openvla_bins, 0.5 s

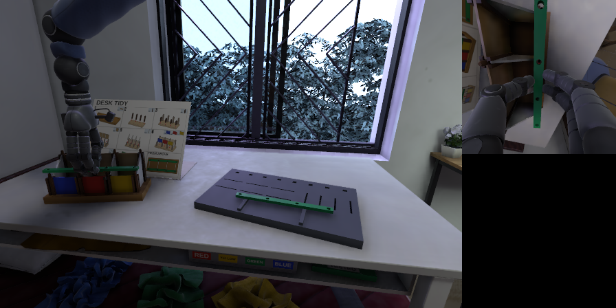R -405 33 708, 0 94 33, 7 33 -94, 14, tips 0 -20 177, 15 16 178, -15 17 178. Base. Camera 367, 1 -95 -31

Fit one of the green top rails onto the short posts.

128 136 130 130 130 128 0 128 128 128 128 128 128 128 128 128 128 128 128
